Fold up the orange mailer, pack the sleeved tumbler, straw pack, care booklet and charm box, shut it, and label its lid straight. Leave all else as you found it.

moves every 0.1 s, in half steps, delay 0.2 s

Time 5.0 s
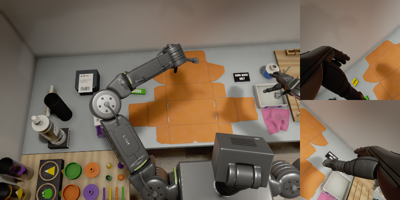C565 R616755381500600500496500600057t567544588i521612591m503615597r488606595l473592583e668718301 L510734407500600500504500400081t513510603i518411604m503410605r489410602l476412586e450687336

Rt490507497m501503497r499504496
Rt494504499i500503496m500500499
L498504498498502500500
Rm500500499 L501514496496510501500e496520509
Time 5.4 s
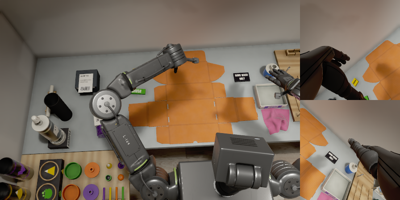C565 R616755381500600500496500600025t550585564i522618585m504628587r485621583l467601574e668718301 L510734407500600500504500400081t513510603i518411604m503410605r489410602l476412586e450687336

Rt499501499 L501530496492520500500e488540516
L501546496487534501500e481566523
L495564497484544499500e472588525
L486580497482554498500e464614523
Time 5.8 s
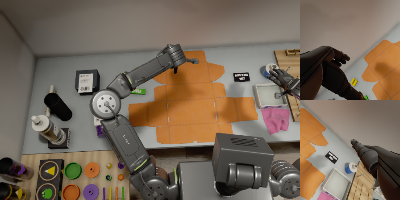C565 R616755381500600500496500600024t547587563i522618585m504628586r485622582l467601574e668718301 L510736407499600498499498400081t513510603i518411604m503410605r489410602l476412586e450689337

Rt501500500 L470594498482562496500e458632516
L452608496485566495500e454650504
L429618495489566496500e449656489
L409626493493564494500e451656471
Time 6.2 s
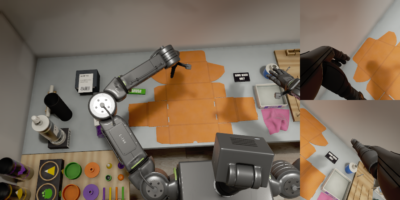C565 R616755381500600500496500600024t547587563i522618584m504629585r485622582l467601574e668718301 L509747406498599489474489404081t513510603i518411604m503410605r489410602l476412586e445705341

Rt499501500 L390632489497560495500e452648455
L375634482502554498500e453636441
L369630474504548501500e457620432
L368622468507542504500e462598430
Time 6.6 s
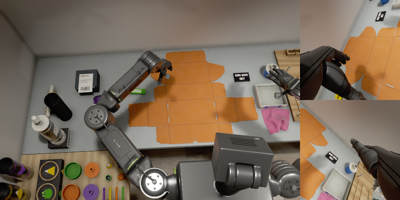C565 R616755381500600500496500600024t548587563i522618584m504629585r485622582l467601574e668718301 L498766406496599485442485420081t513510603i518411604m503410605r489410602l476412586e437728338

Rl500502498 L379606464507536506500e468578432
L395586465507528508500e474558441
L418564470505522507500e483540455
L447540479503514505500e490524471
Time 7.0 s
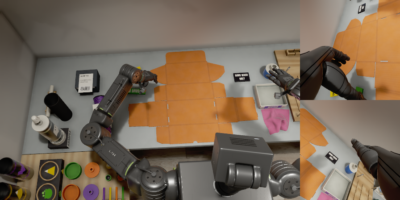C565 R616754381500600500496500600023t547587562i522618584m504629585r485622582l467602574e668718301 L480783402493599488426487434081t513510603i518411604m503410605r489410602l476412586e430745327

Rl500500499 L472522488
hold
L497502497
Rl500500499
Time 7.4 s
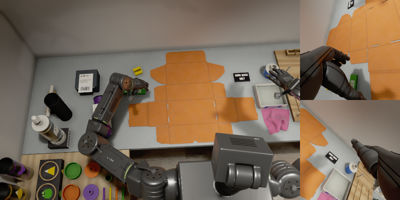C565 R616754381500600500496500600023t547587562i522618584m504629585r485622582l467603572e668717301 L467793398489599492419486443081t513510603i518411604m503410605r489410602l476412586e428750320

Rl500500499
Rl500500499
Rl499503497
hold
L501498496
hold
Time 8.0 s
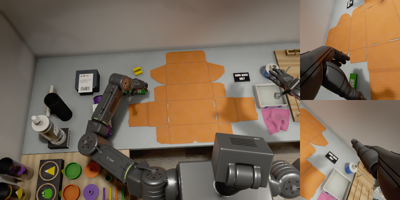C565 R616754381500600500496500600024t547587562i522618584m504629585r485622582l467600575e668717301 L467794398489599492419486443081t513510603i518411604m503410605r489410602l476412586e428750320

Rl500500499
L499498496
hold
Rl500500499
Rl500500499
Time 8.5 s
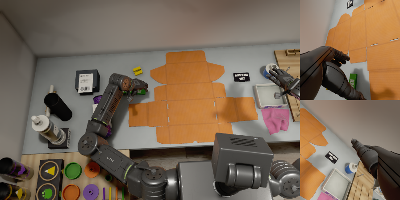C565 R616754381500600500496500600024t547587562i522618584m504629585r485622582l467601574e668717301 L467794398489599492419486443081t513510603i518411604m503410605r489410602l476412586e428750320

Rl500502497
hold
R500500500500496498500
R499500504499492496500
R497502512498486491500e496496520
R494502517497478487500e491496531
R491506523495470485500e490502539
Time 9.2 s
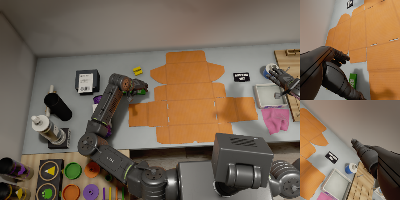C565 R616755381501600500495500600024t547587562i522619584m504629585r485622582l467601575e668717301 L467793398489599492419486443081t513510603i518411604m503410605r489410602l476412586e428750320

R485510530496464483500e488506545
R480516535496458483500e485512552
R474522537495452485500e481524559
R467528540495446487500e481536561
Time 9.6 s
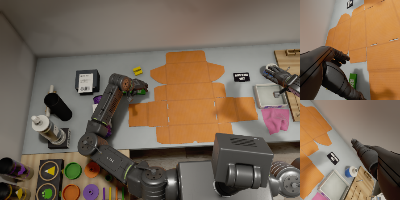C565 R616755384507600498484503599024t547587562i522619584m504629585r485622582l467601575e667717306 L467793398489599492419486443081t513510603i518411604m503410605r489410602l476412586e428750320

R460536543494442491500e476550562 Le502500502
R458546542495440495500e473562558
R459556540496440501500e473580551
R464566535498444508500e470590543 L500498498
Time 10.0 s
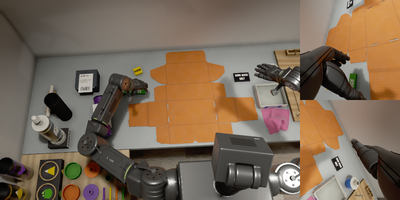C565 R611759391517599498456509589024t547587562i522619584m504629585r485622582l467601575e664721315 L467793398489599492419486443081t513510603i518411604m503410605r489410602l476412586e427750320

R471576529499448512500e472602527
R483584521501454516500e470610514
R495592513502460521500e469616500
R507596506501466523500e470614485
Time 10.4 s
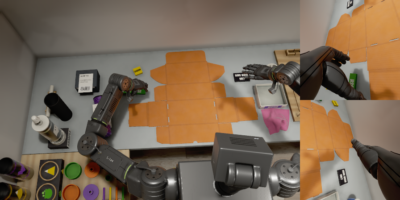C565 R605769397515599501431510571024t547587562i522619584m504629585r485622582l467601575e659734322 L467793398489599492419486443081t513510603i518411604m503410605r489410602l476412586e427750320

R519600498504474521500e473606474
R529600490504482521500e475596464
R536596483504488517500e478584459
R539586480503492515500e480572459
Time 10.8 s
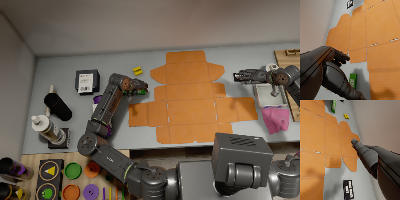C565 R604783399503600503417501556024t547587562i522619584m504629585r485622582l467601575e655751321 L467793398489599492419486443081t513510603i518411604m503410605r489410602l476412586e427750320

R538574477501496513500e484558462
R531560478e486544468
R522542482501500506500e490530478
R515526489e493518486
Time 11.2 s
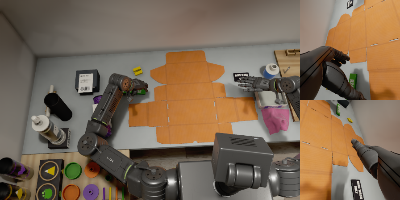C565 R610797397494600505414492551024t547587562i522619584m504629585r485622582l467601575e652763314 L467793398489599492419486443081t513510603i518411604m503410605r489410602l476412586e427750320

hold
hold
hold
hold
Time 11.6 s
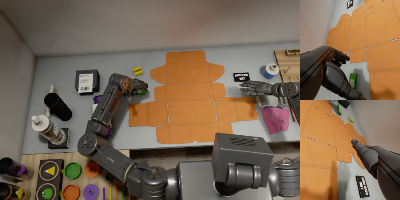C565 R613802395491599505415489551024t547587562i522619584m504629585r485622582l467601575e651767311 L467793398489599492419486443081t513510603i518411604m503410605r489410602l476412586e427750320

hold
hold
R499498496
R499496496
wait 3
R498504500 L500504500502502500500
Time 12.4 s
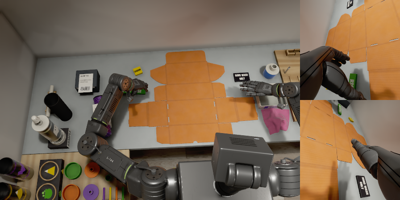C565 R613802395491599505415490551024t547587562i522619584m504629585r485622582l467601575e651767310 L467793398489599492419486443081t513510603i518411604m503410605r489410602l476412586e427750320

R494534507 L502534509509504506500
R488570518500500498500 L504568517516508512500
R484600525498500498500 L507598524521510515500
R482614527 L509610526523512515500
R482608519 L510608521520510512500
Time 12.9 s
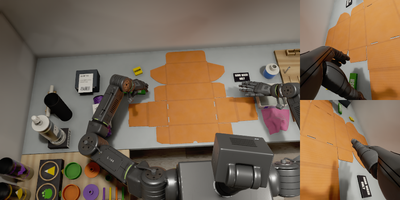C565 R612806396491599505415490551024t547587562i522619584m504629585r485622582l467601575e650768311 L467797399486599495419486444081t513510603i518411604m503410605r489410602l476412586e428752320

R482598508 L512600511516508510500
R482586498500500498500 L514590501
R483578492 L514582493
R488564489 L512568490
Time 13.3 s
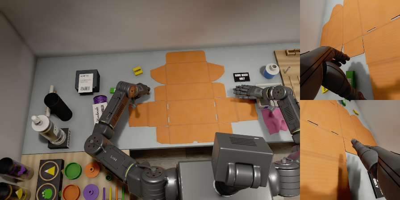C565 R609823400492600504414491551024t547587562i522619584m504629585r485622582l467601575e642774315 L468814403480598506417486447081t513510603i518411604m503410605r489410602l476412586e432758321

R492550488 L506552489
R498530481 L504532480
R500516473 L502514472
R501506465 L501504465
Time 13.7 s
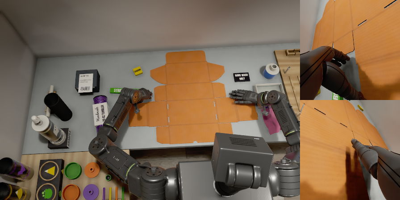C565 R607834399492600504414491551024t547587562i522619584m504629585r485622582l467601575e638778315 L470826403478597509416486447081t513510603i518411604m503410605r489410602l476412586e435763320

R500502461i502501499m500499501 L502502460
R500500461i502501499 L501502459
R500500461 L500502461
R500500471i502498501m500499502 L500502471m502502501
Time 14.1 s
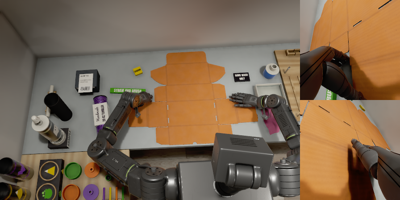C565 R607836395492600505415491551025t547587562i521621582m504629585r485622582l467601575e640779311 L470827398479597509416487447081t513510603i517411604m502409605r489410602l476412586e433764317

R500500482i501498501l499502497 L500502482
Ri501500499m501499502
Ri501499500
Li501501500m502503501
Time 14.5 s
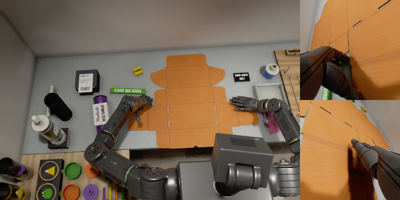C565 R607836390492600505415491551025t547587562i523621581m503630585r485622582l467601575e642779307 L471827394479597510416487447081t513510603i517411604m503409605r489410602l476412586e431763314

Ri500501499m501498502
R500496492i500502498 L498498498
R503476466502498502500i499500501 L503478503487502493500
R506454436505498505500i499499502m502498503 L514458511477504483500m503503500
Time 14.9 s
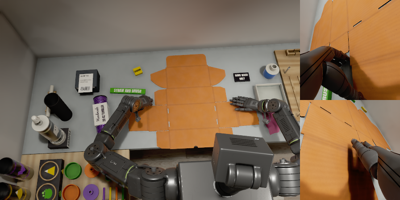C565 R607836390492600504415491551025t547587562i523621580m503630585r485622582l467601574e642779307 L471827394479597510416487447081t513510603i518411604m503410605r489410602l476412586e431763313

R499438408507496508500 L537452526474512478500i500499500m501501500
R488438393506496509500m500500499 L565460540478520479500m499499500
R467450387506494511500m499502498 L585480553485526485500
R451464385505492513500 L596498559492528490500m499499500
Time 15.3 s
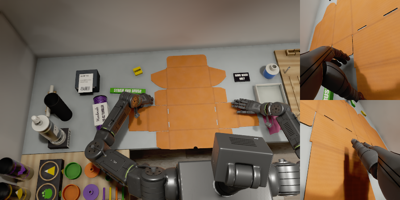C565 R608831383490599506414489550025t547587562i523621581m505628587r485622582l467601574e648776299 L473823395485599501414488450081t513510603i518411604m505412606r489410602l476412586e432762317

R437474384505492513500m500501498 L599510562497530493500
R431480385505492513500m500502498 L599516562501530494500
R427482384505492513500 L599518562503530495500
R429486385505494513500m500501498 L596520557505528497500
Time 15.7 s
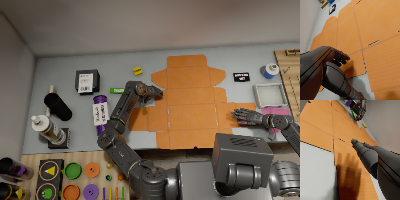C565 R602825366485598509414482547025t547587562i522621581m504629586r485622582l467601574e655770285 L486822404492600496407492463081t513510603i518410604m504411606r489410602l476412586e445764330

R428498386505494515500m500502498 L573526542505520497500
R427512390506494518500 L542532521502512498500
R426532394508492520500m500501498 L517538508
R427548401510492522500m500502498 L502540500
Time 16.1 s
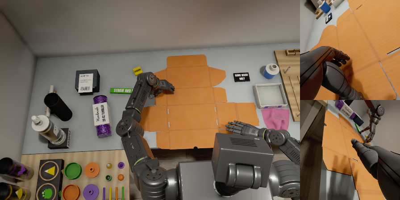C565 R591823348478597512414475544024t547587562i522621581m504628587r485622582l467602574e656766273 L501825414495600498403494477081t513510603i518410604m504411606r489410602l476412586e464763342

R426560405511492523500 L498536498m499498500
R431570414511494523500m500501498 L497534497
R438578427510498521500m500501498 Lm499497502
R445586443508502518500 Lm499498503
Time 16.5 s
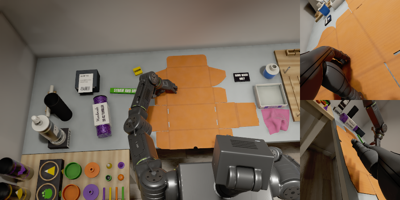C565 R580829332466593516415463538025t547587562i522621581m504629586r485622582l467602574e651769261 L503828415498600500402498480081t513510603i518410604m504412604r489410602l476412586e470763344

R456588468505504513500m500501498
R465586491504506509500
R476566517l500500499 Li499501500m498497504
R486542536502504502500
